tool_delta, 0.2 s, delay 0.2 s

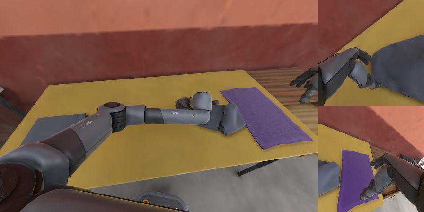R 559 312 352, 1 100 0, 46 0 89, 93, tips 16 -8 123, 29 101 125, 6 102 125, -18 102 121. L 158 546 437, 0 100 -1, 33 -1 -94, 67, tips 17 -7 124, 27 -90 125, 6 -91 125, -16 -90 121. Base. Head 9 49. Camera 793, 0 75 66, 100 0 0

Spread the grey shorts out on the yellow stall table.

R500500500500500500501t500500500i500500500m500500500r500500500 L500500535500500500503t500503499i500500500m500500500r500500500 B500500500 E500500
